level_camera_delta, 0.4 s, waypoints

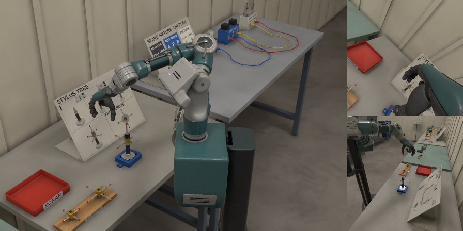R -266 1008 1572, 0 100 0, -91 0 42, 64, tips 15 6 124, 24 84 126, 6 87 125, -10 40 67, -21 39 60. Base. Camera 1314, 0 54 84, 100 -1 0

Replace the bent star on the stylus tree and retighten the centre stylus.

R559549587501578499482t500509500i500492500m500489500r500500500l500499500 B500500500
